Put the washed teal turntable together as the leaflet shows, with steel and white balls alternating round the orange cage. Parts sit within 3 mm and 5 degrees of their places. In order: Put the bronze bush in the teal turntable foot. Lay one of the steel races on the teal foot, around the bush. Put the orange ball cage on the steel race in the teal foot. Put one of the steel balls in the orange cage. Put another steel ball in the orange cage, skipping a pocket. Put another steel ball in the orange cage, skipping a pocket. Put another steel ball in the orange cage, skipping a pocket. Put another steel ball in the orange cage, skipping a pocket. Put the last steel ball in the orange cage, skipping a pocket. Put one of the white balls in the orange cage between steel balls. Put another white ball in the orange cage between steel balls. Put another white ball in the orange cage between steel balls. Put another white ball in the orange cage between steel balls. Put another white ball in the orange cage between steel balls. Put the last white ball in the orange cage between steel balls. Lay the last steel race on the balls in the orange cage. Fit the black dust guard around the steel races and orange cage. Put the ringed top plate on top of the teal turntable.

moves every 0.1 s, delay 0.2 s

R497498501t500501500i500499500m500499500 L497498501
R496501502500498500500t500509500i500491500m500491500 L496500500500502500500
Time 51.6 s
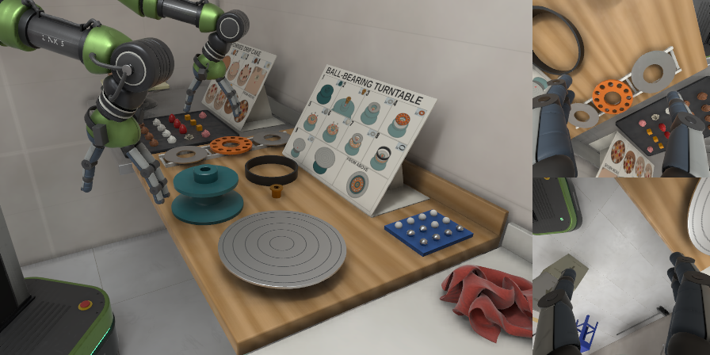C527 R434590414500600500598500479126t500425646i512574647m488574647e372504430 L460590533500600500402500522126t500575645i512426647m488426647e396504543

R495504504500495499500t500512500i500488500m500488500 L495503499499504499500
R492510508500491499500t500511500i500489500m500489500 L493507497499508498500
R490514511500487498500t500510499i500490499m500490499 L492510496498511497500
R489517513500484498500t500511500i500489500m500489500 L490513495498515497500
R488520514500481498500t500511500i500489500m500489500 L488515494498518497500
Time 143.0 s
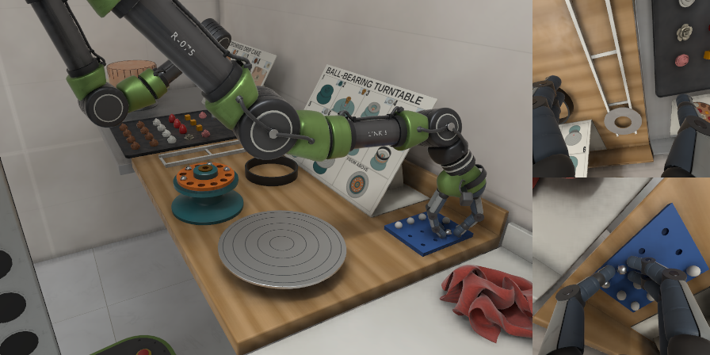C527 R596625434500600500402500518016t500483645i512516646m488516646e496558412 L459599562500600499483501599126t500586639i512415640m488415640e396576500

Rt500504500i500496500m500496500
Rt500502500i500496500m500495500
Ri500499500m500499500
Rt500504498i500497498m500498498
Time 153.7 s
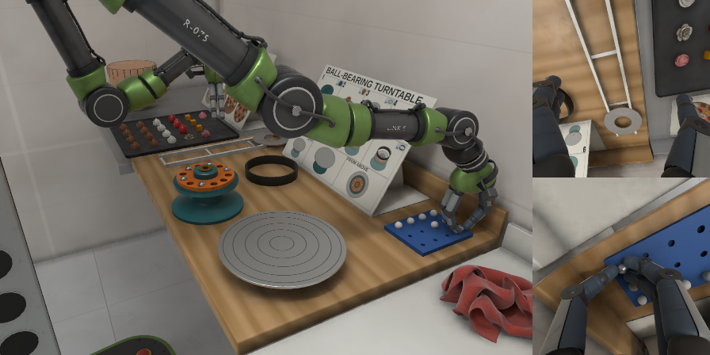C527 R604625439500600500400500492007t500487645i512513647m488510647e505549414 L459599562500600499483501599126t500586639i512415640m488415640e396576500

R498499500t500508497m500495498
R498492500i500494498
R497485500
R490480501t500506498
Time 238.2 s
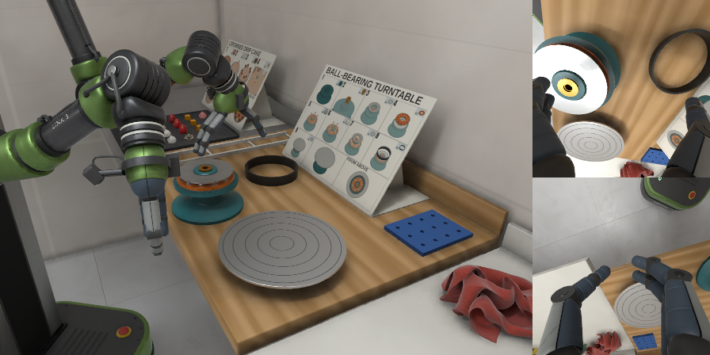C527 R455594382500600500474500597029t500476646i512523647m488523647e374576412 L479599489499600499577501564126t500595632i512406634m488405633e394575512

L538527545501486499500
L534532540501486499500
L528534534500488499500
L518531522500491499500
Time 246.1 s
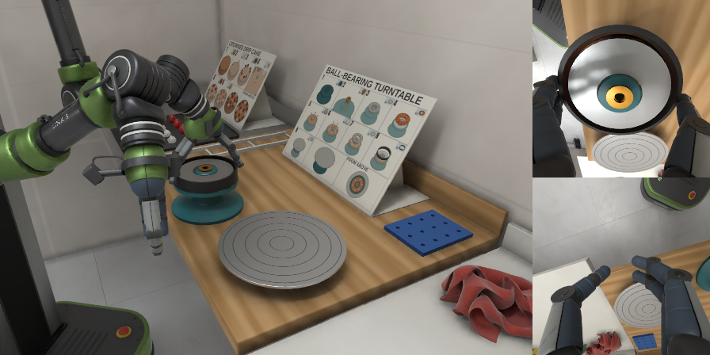C527 R455594382500600500474500597029t500476646i512523647m488523647e374576412 L463608470500600500589500546126t500585640i512415640m488415641e382578513

L499474500i500493495
L499475501t500506496
L499482501t500503498i500497498
hold
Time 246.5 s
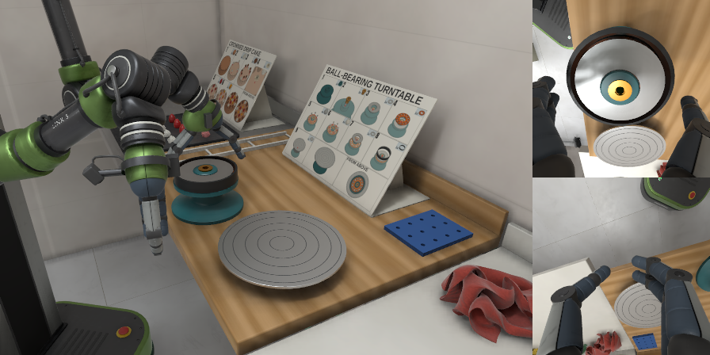C527 R455594382500600500474500597029t500476646i512523647m488523647e374576412 L463602470500600500589500546126t500592635i512409636m488408636e383577512

Lt500501499
hold
hold
R501499500503501500500 L501495500498498502500t500492506i500508505m500508505
R503500500506503499500 L504490499496495504500t500488509i500511508m500511508
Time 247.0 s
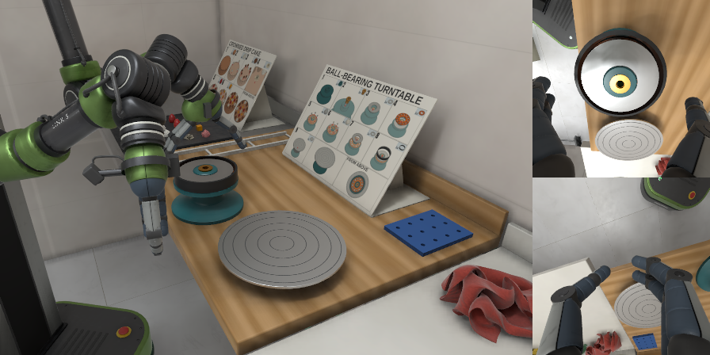C527 R455594382500600500474500597029t500476646i512523647m488523647e374576412 L463598470500600500589500546126t500595632i512406634m488406634e385577511

R509501499511505499500 L511487498493492506500t500488508i500511507m500511507
R515503498514507498500 L517487496490489508500t500487508i500513508m500513508
R521505498517509498500 L522490494488487509500t500488506i500513507m500514507
R525506498518510497500 L526493493487486509500t500489504i500512505m500512505
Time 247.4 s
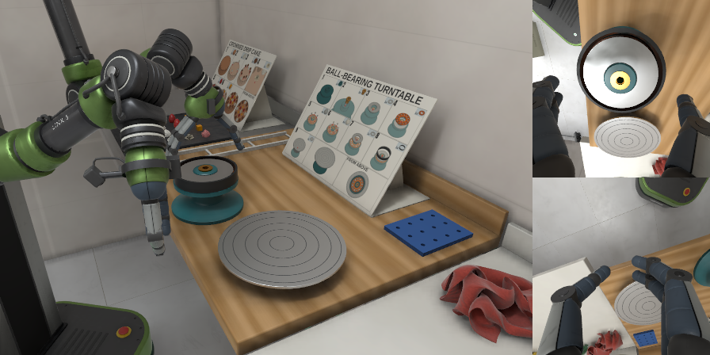C527 R457594382501600507477494597029t500476646i512523647m488523647e376575411 L464596469496600495586505550126t500585640i512415640m488415640e388576509

R527506498519510496500 L528497492486486509500t500490501i500511502m500511502
R527506498519510496500 L529499492486485509500t500487501i500512501m500512501
R527506498519511495500 L530501492485485508500t500488500i500512500m500512500
R528507498518512495500 L530502492485484507500t500488500i500511500m500512500
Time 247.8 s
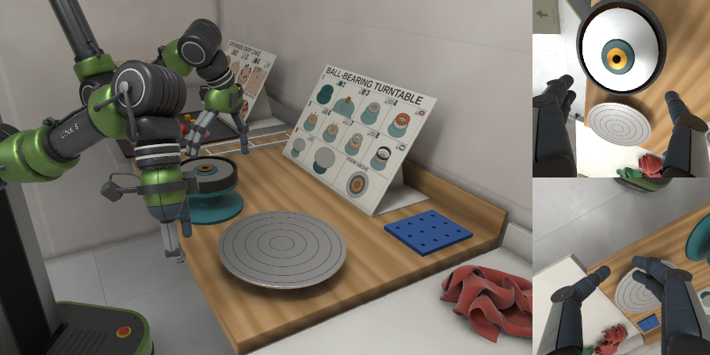C527 R465596382505596527487473596029t500476646i512523647m488523647e384572406 L473593466487597479576523561124t500571646i512430647m488430647e399572506

R528507497518512494500 L530503492485484506500t500489500i500511500m500511500
R528508498518512494500 L530505491485484506500t500489500i500511500m500512500
R528508498518512494500 L531506492485484505500t500489500i500511500m500512500
R528509498518513494500 L531507491484483505500t500489500i500511500m500512500
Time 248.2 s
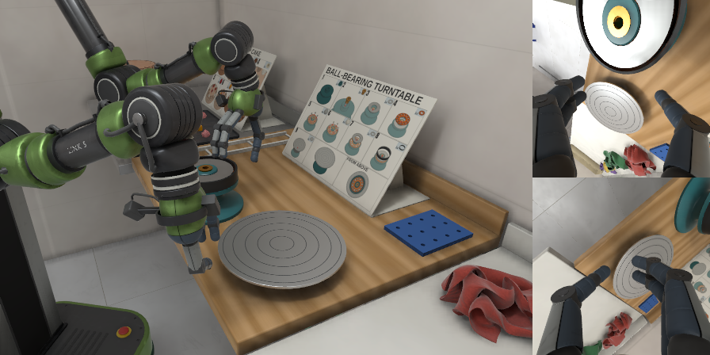C527 R476599382516587547498453588029t500476646i512523647m488523647e389568400 L484594462484590459560542568094t500556646i512444647m488445647e408567506

R527511499517513494500 L530508491484483504500t500489500i500512500m500512500
R526511499517514493500 L529510492484483504500t500489500i500512500m500512500
R524513499517514493500 L528511492484483503500t500488500i500512500m500512500
R521513499516513493500 L527512492484483503500t500488500i500512500m500512500
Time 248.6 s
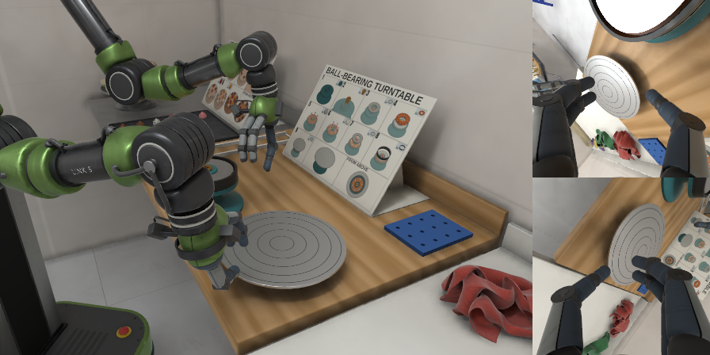C527 R487602381529573562507434575029t500476646i512523647m488523647e393564395 L495597458488579440542558569067t500542646i512457647m488459647e415564508

R516514499514511494500 L526515492484482502500t500489500i500512500m500511500
R511514500511509495500 L525517492484482502500t500496499i500503499m500503499
R505513500507507496500 L521521494485482501500t500496500i500503500m500503500
R501512501 L517523495486484501500t500497499i500502499m500502499
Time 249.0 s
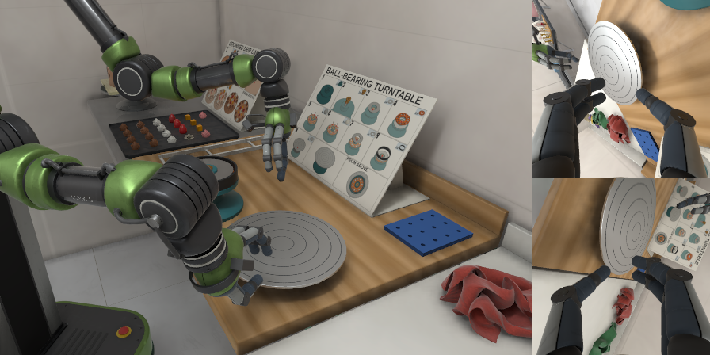C527 R495607381544557569511420559029t500476646i512523647m488523647e395563392 L506601455499566425526573564039t500528646i512472647m488473647e419562510

R499508501 L510523497490488500500t500493498i500506499m500506499
L504520499494493500500t500499500i500501500m500501500
L500513501t500496499i500503500m500503500
L499506501t500502501i500500501m500499501
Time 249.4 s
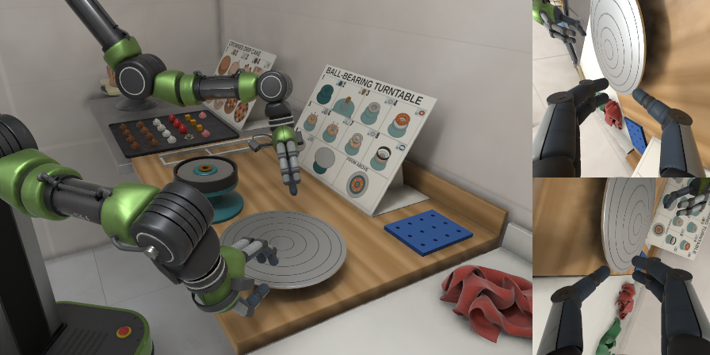C527 R497611381551551570512416553029t500476646i512523647m488523647e394563392 L513608452513552416513583554030t500523645i512476646m488476646e419562512

hold
hold
hold
hold
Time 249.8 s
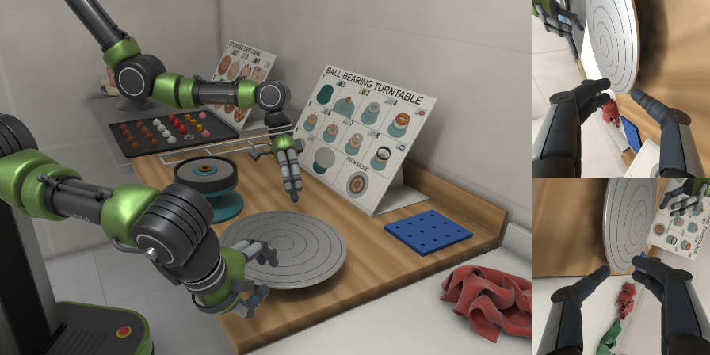C527 R497612381551551569512416553029t500476646i512523647m488523647e394563392 L513612452516551415511584553029t500523645i512477647m488477647e419562512

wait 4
R499498501
hold
hold
hold
R499507501 L499507500
R499514501 L499514500
R499521503 L498521498
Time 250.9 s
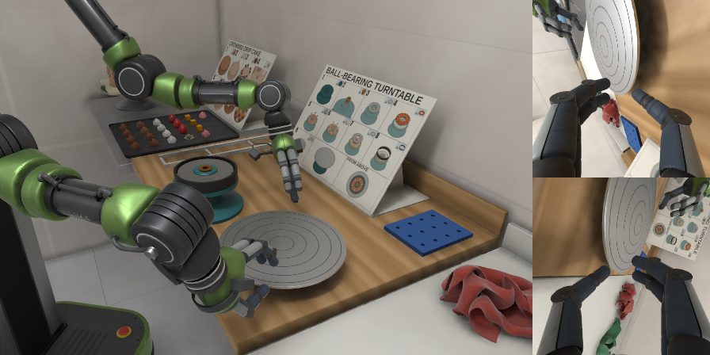C527 R497611381551551569512416553029t500476646i512523647m488523647e394563392 L513612452516551415511584553030t500523645i512477647m488477647e418562512

R500522505 L498522496
R502518512 L496518489
R503511518 L495511483
R504504521 L494504480
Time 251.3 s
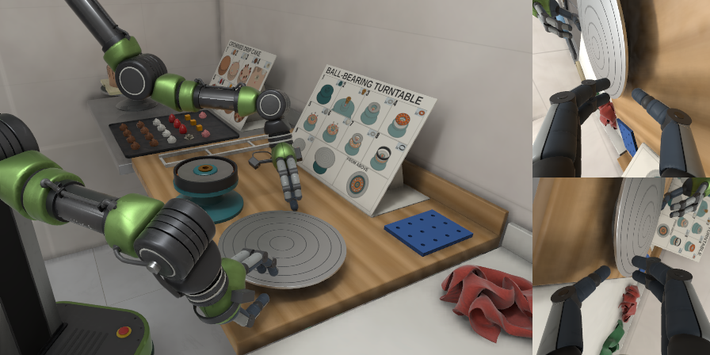C527 R497618381550551570512416553029t500476646i512523647m488523647e394563392 L513618451516551415511584553030t500524645i512477647m488477647e419562511

R503500520 L494501482
R502499513 L495499488
R500499507
hold
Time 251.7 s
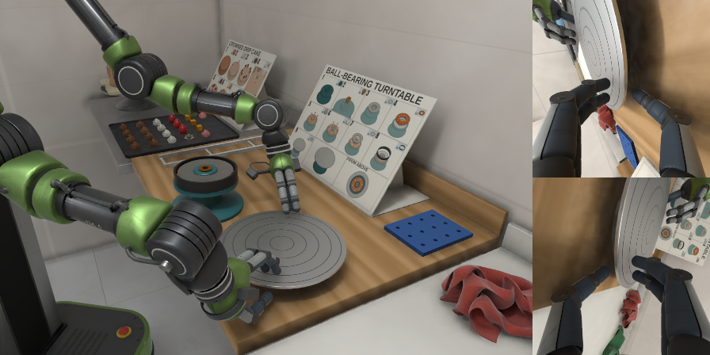C527 R499621388551551569512416553029t500476646i512523647m488523647e395563394 L512621445516551415511584553030t500524645i512477647m488477647e419561509

hold
hold
Rt500505500i500495500m500495500 Lt500495500i500506500m500505500
hold
Rt500505500i500495500m500495500 Lt500495500i500506500m500505500
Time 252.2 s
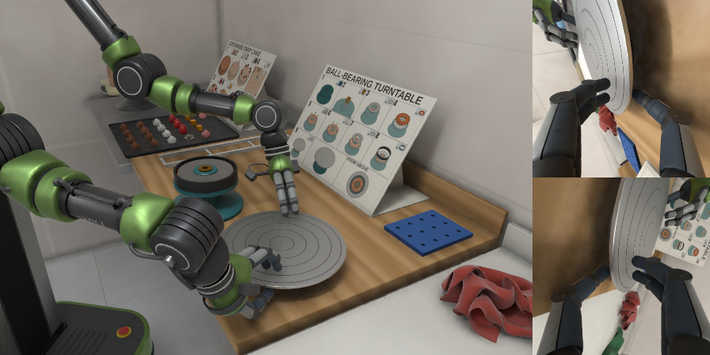C527 R499621389551551569512416553029t500476646i512523647m488522647e394564395 L511621443516551415511584553029t500523645i512477647m488477647e419561508

Rt500505500i500495500m500495500 Lt500495500i500506500m500505500
Rt500505500i500495500m500495500 Lt500495500i500506500m500505500
Rt500505500i500495500m500495500 Lt500495500i500506500m500505500
Rt500505500i500495500m500495500 Lt500495500i500506500m500506500
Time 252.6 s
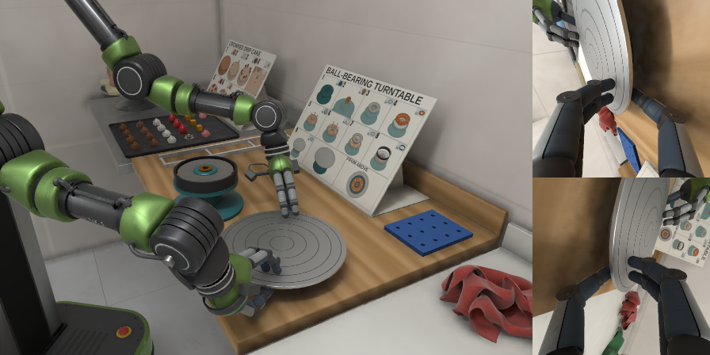C527 R499621389551551569512416553016t500483646i512517647m488516647e394564395 L511621443516551415511584553016t500517645i512484647m488483647e419561508

Rt500505500i500495500m500495500 Lt500495500i500501499m500505500
Rt500500499i500499500m500495500 Lt500501500m500506500
Rt500500499m500495500 Lt500501500m500506500
Rm500495500 Lm500506500
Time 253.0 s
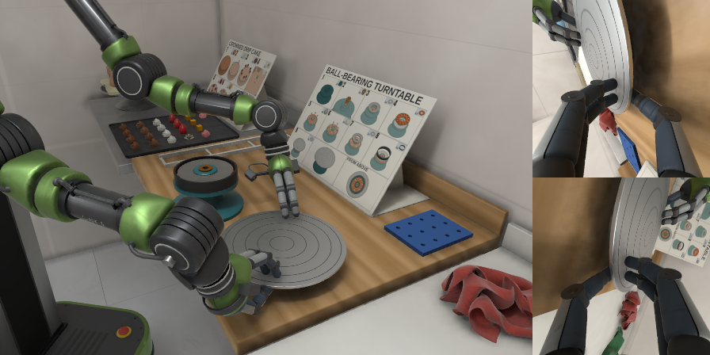C527 R499621389551551569512416553008t500487646i512513647m488511647e394564395 L511621444516551415511584553008t500513646i512486647m488489647e419561508

Rt500504499i500496499m500498499 Lt500493497i500505498m500504497
Rt500511496i500491497m500495497 Lt500486494i500510496m500508495
Rt500516493i500487495m500491495 Lt500482492i500513495m500511493
R499494500t500517492i500486494m500489494 L499494501t500484493
R499485500t500516493m500489495 L499485501m500512495
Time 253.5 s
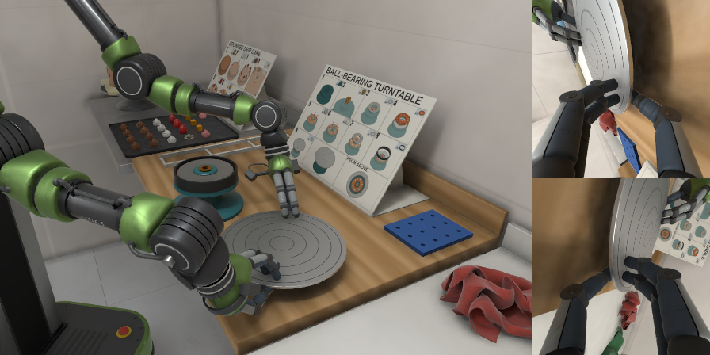C527 R499621389551551570512416553005t500487645i512512647m488507646e394564395 L511621443516551415511584553005t500512645i512487646m488492646e419561508

R499471500 L500471501m500511495
R499457500m500490496 L499457501m500510496
R497448501 L498448503
R496444503 L496444505500499499500
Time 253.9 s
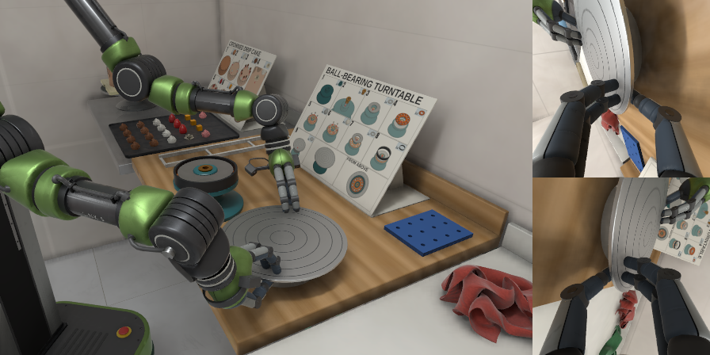C527 R499615389551551570512416553004t500487645i512511647m488506646e394564395 L511616443516551415511584552004t500512645i512488646m488493646e418562508

R492449509500498500500 L491449511
R487458519500497500500 L481458521500497500500
R479471529500495500500 L472471532501496500500
R474482537499494500500 L464483540501495500500
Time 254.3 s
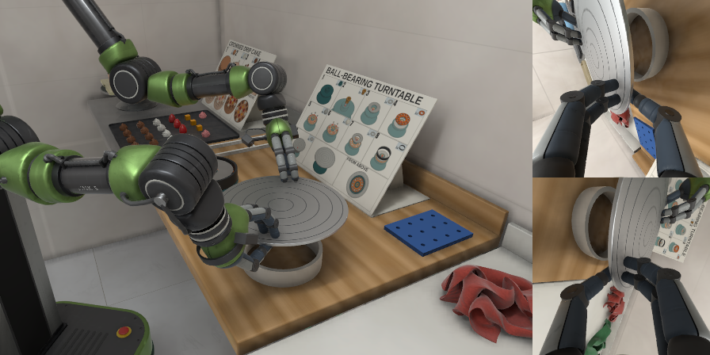C527 R498598391550551570512416553004t500487645i512511647m488506646e393565396 L509598445517550415511585552004t500512645i512488646m488493646e416563509

R470491541499494500500 L459492544501495500500
R469496543499494500500 L457497546500494500500
R469499543500493500500 L457499546500494499500
R470499542500493500500 L458500546500494499500
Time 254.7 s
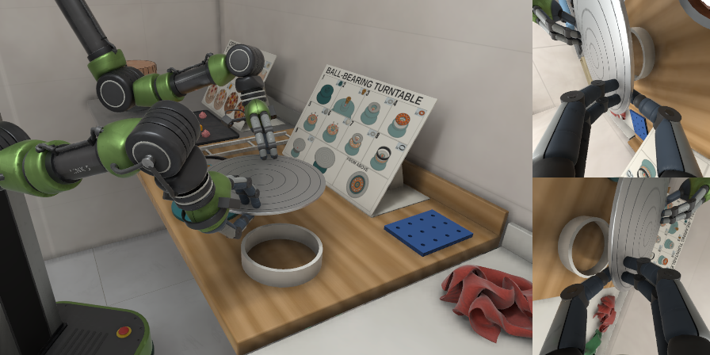C527 R489592403546551573508416553004t500487645i512511646m488506646e387569401 L497592458522551417507584553004t500512645i512489646m488493646e405571515

R470499542500493500500 L458500545501494500500
R470498542499494500500 L458500545501494500500
R470499543499494500500 L457499545501494500500
R470499543499493500500 L457499545501494500500
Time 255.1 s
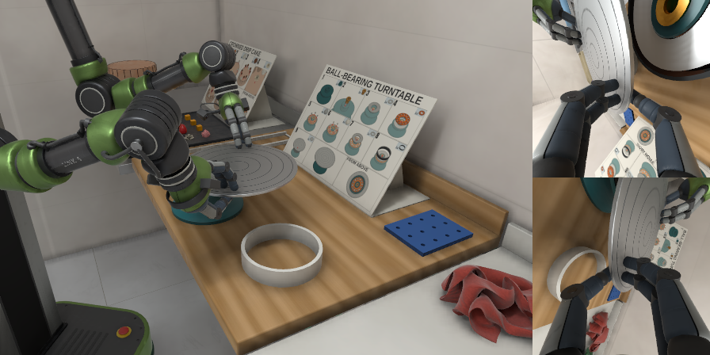C527 R479592419540551576504416554004t500487645i512511646m488506646e378574407 L483592474529550418504584553004t500512645i512489646m488493646e387577522

R470499542500493500500 L458499543501494500500
R471499540500494500500 L459500541501495500500
R475502533500495500500 L466502534501496500500t500483492m500509497
R482506523499496500500 L476507524501497500500
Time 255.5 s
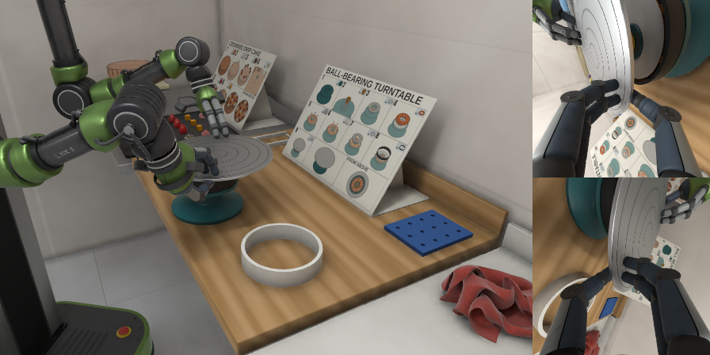C527 R468592434534551579500416554004t500487646i512511646m488506646e370577412 L468592489535550421500584553004t500512645i512489646m488493646e370580525

R490507513 L486508514
R495505505 L494506506501499500500
R498502501t500517492i500489496m500492496
hold
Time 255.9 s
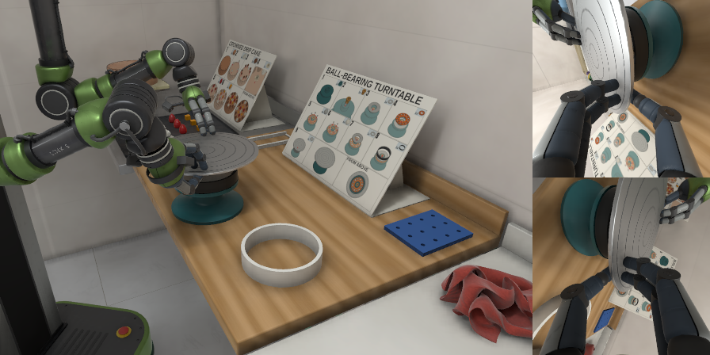C527 R463594442531551580498416554004t500487646i512511646m488506646e364578415 L461595498537550422498585553004t500512645i512489646m488493646e359580525

hold
hold
L498498501
hold
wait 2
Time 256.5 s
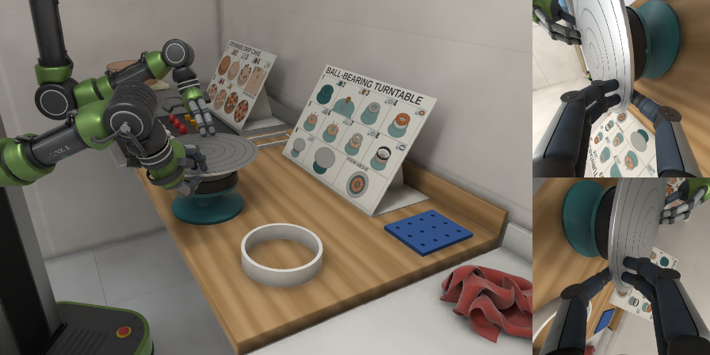C527 R462595442531551581498416554004t500487645i512511646m488506646e363578415 L461595498538550422498585553004t500512646i512489646m488493646e358580525

R499499499 L498500500
R498502499 L498502500
R498504499 L498504500m500508497
R498505499 L498504500
R499504499 L498504500
R499504499 L498504500
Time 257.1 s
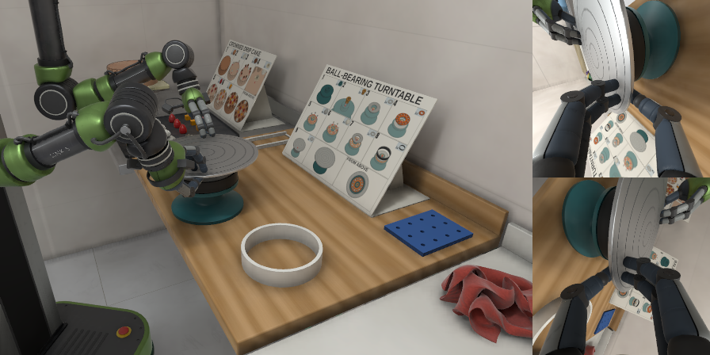C527 R462596442531551581498416554004t500487645i512511646m488506646e363578415 L460596498538550422497585553004t500512646i512489646m488493646e358579525

R499503500 L499503501
L499502501
hold
R498499499
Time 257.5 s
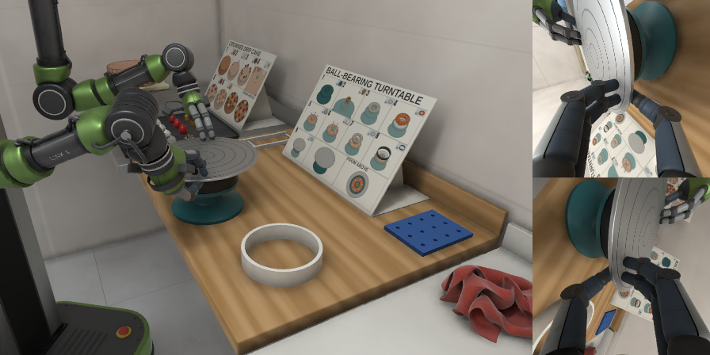C527 R463598442530551581498416554004t500487645i512511646m488506646e363578415 L460598498538550422497585553004t500512646i512489646m488493646e357579525

hold
hold
R499501499 L499501500
R499505499 L499505500
R499508499 L498508500
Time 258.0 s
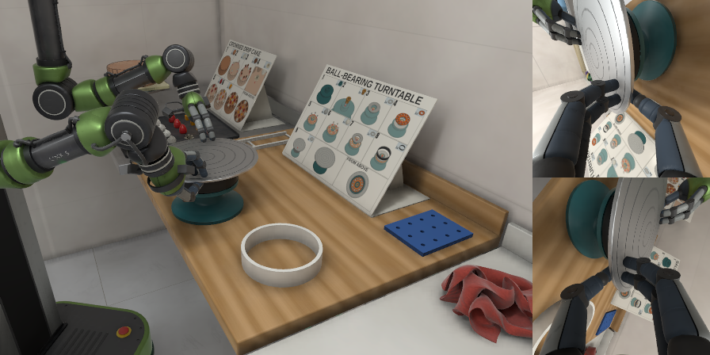C527 R462598442531551581498416554004t500487645i512511646m488506646e362578415 L460599498538550422497585553004t500512646i512489646m488493646e357579525

R498509500 L498509501
R498508500 L498508501t500482491m500507497
R498507500 L499507501
R499504499 L499505500
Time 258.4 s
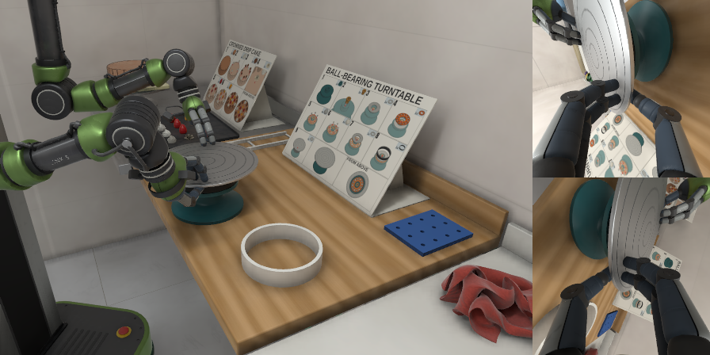C527 R462601442531551581498416554004t500487645i512511646m488506646e362579415 L460602498538550422497585553004t500512646i512489646m488493646e356579525

R499502499
hold
hold
hold
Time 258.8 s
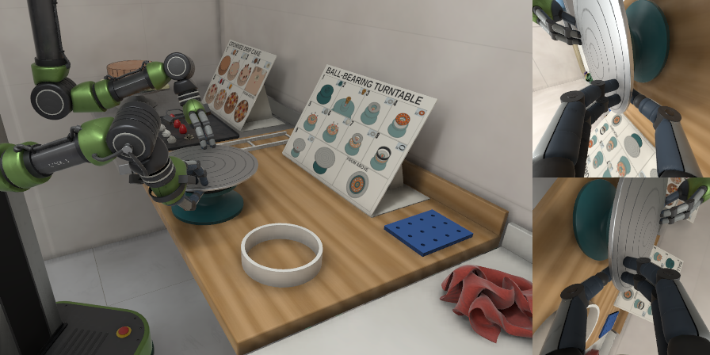C527 R462603442530551581498416554004t500487646i512511647m488506646e361579415 L460604498538550422498585553004t500512645i512488646m488493646e356579525

hold
L499499500500500500500
hold
hold
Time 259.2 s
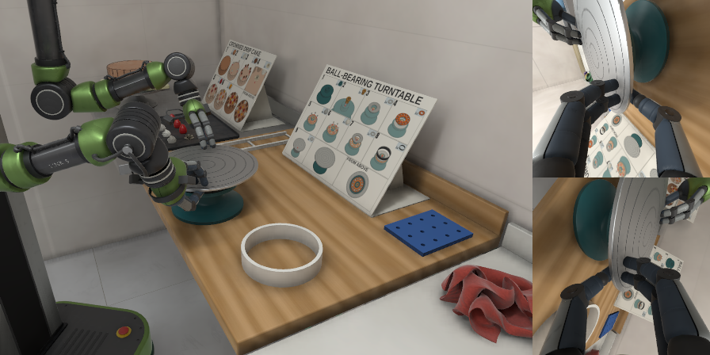C527 R462603442530551581498416554004t500487646i512511647m488506645e361579415 L460604498537550422497585553004t500512645i512488646m488493646e356579525

hold
Rt500518491m500493497 L499498500500500500500
R499498500498500499500
hold
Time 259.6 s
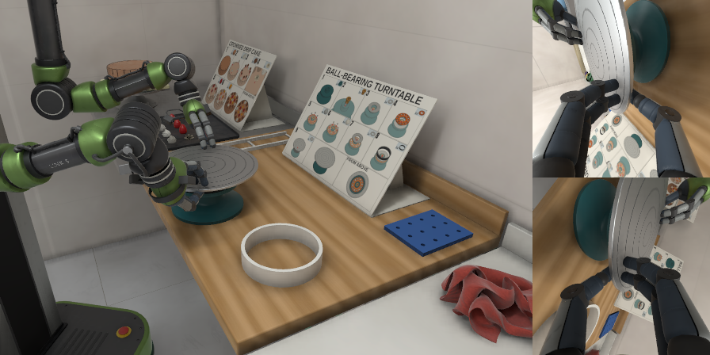C527 R462603442530551581498416554004t500487646i512511646m488506645e361579415 L460604498537549422497585552004t500512645i512488646m488493646e356579525

hold
R498500500500500500500t500513494i500492497m500495498 L499499500t500488495i500508497m500504499
Rt500504498i500498499m500499499 Lt500496499i500502499m500501500
Rt500499500i500501500m500501500 Lt500501500i500499500m500499500
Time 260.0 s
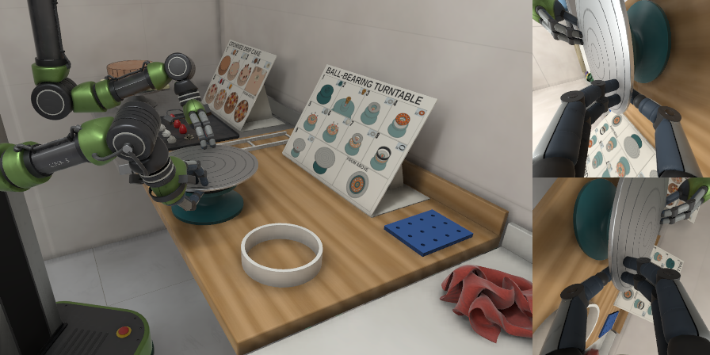C527 R462603442531551580498416554004t500487646i512511646m488506646e361579415 L461604498537549421497586552004t500512645i512489646m488493646e356579525

Rt500498500i500502500m500503500 Lt500502500i500498500m500498500
Rt500497500i500504500m500504500 Lt500503499i500496500m500496500
R499499500t500496499i500505500m500506500 Lt500504499i500495500m500494500
Rt500487499i500513500m500516501 Lt500513499i500487500m500484500
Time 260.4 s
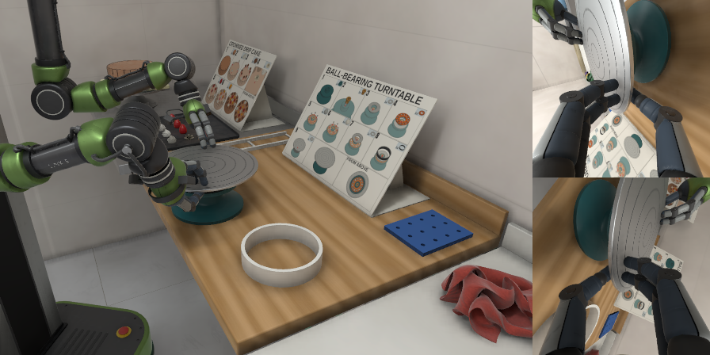C527 R462603442531551581498416554008t500484646i512512646m488507645e361579415 L460603497537549421497585552008t500514646i512487646m488492646e356579525

Rt500489500m500516501 Lt500512500m500485500
Rt500493500 Lt500508500
Li500497501
hold
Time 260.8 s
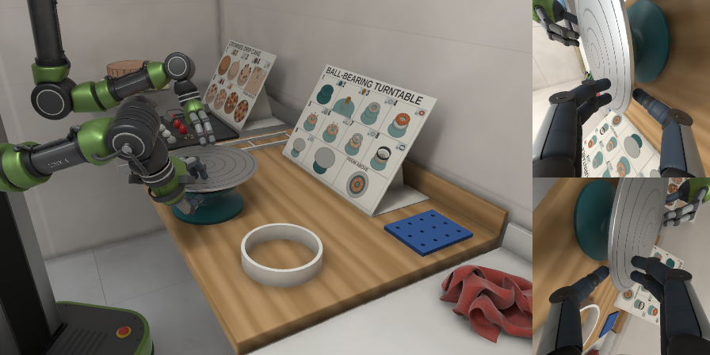C527 R462603442531551580498416554032t500474645i512523646m488522646e361579415 L460603498537549422497585552032t500526645i512476646m488478646e356579525

hold
R499499498 L498500502
R500499491 L498500509502500500500
R500499482 L498500519
R500499472 L498499529
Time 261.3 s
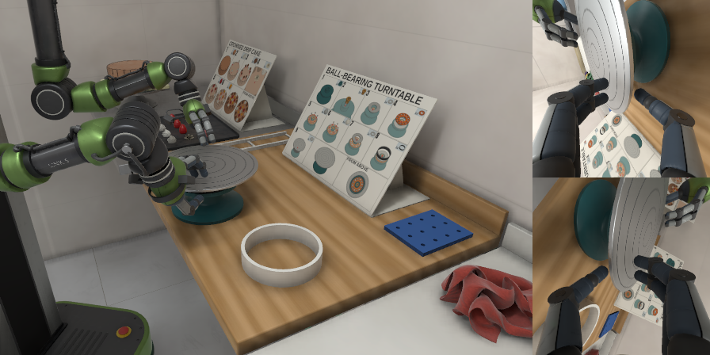C527 R462603441531551580498416554035t500473645i512526647m488526646e361579415 L460604498537550422497585552035t500527645i512474647m488475646e356579525

R500497464 L497497536
R501491457 L497492543
R502485453 L497486547
R502481453 L497482547
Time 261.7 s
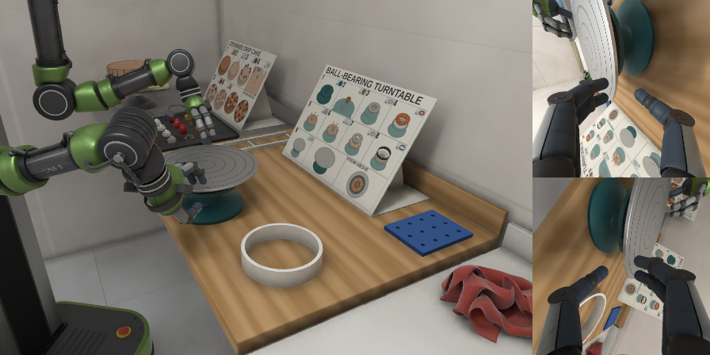C527 R463603431531551581498416554035t500473645i512526647m488526646e362578414 L460603508537551422497584554035t500527645i512474647m488475646e357579524

R501481457 L497481544
R500484466 L498484534
R500488476 L499488524
R499493487 L499493512
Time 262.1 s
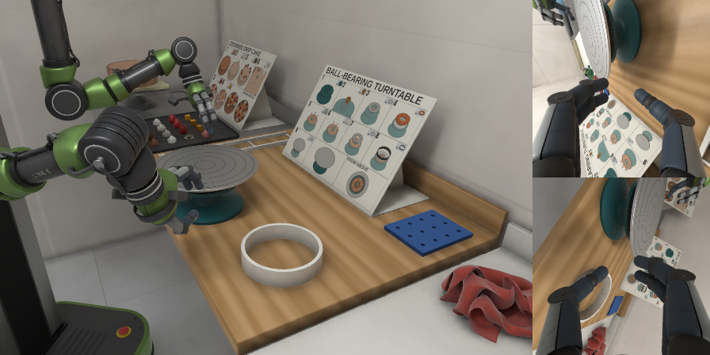C527 R464596415531551581498416554035t500473645i512526647m488526646e368577409 L459597524537551422497584554035t500527645i512474647m488475646e363580524

hold
R499499499 L499499501
hold
hold
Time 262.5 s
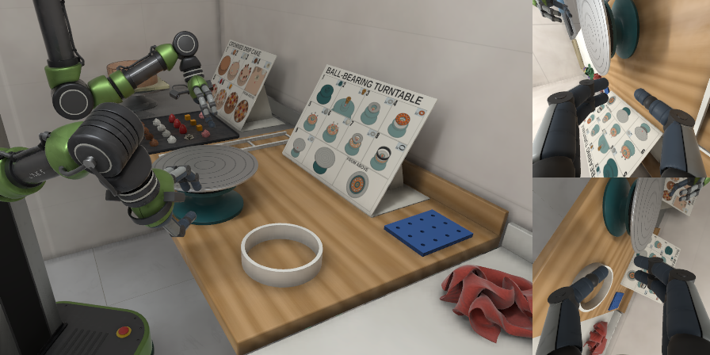C527 R464594411531551580498416554035t500473645i512526647m488526646e370576407 L459595529537551422497584554035t500527645i512474647m488475646e366580526

hold
hold
hold
hold
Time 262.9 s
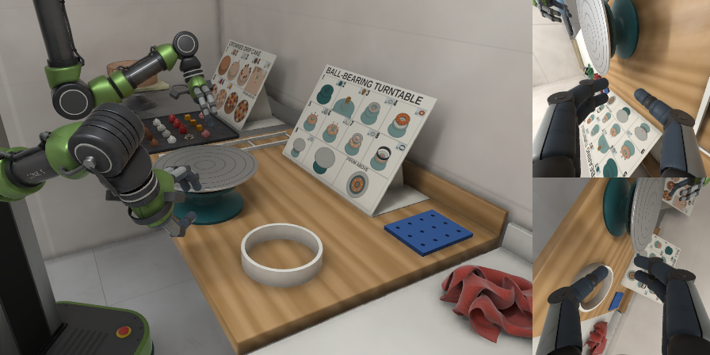C527 R464594411531551580498416554035t500473645i512526647m488526646e370576407 L459595529537551422497584554035t500527645i512474647m488475646e366580526

hold
hold
hold
hold
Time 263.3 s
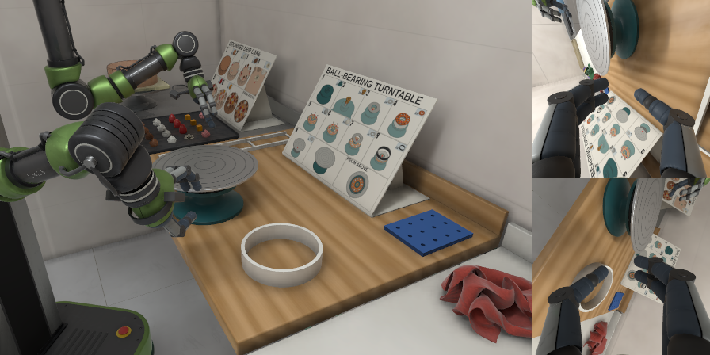C527 R464594411531551580498416554035t500473645i512526647m488526646e370576407 L459595529537551422497584554035t500527645i512474647m488475646e366580526

done
